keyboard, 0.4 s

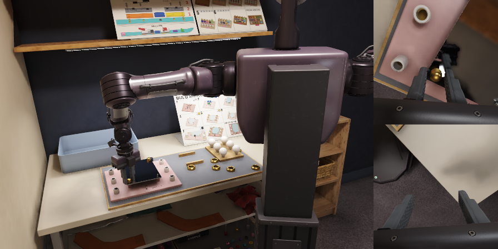R 483 538 1240, 0 100 0, 28 0 96, 69. L -268 616 1063, 0 100 0, 71 0 71, 27. Base. Camera 1459, -1 34 94, 100 4 0

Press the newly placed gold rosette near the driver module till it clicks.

L> d2 r15 w2 x2
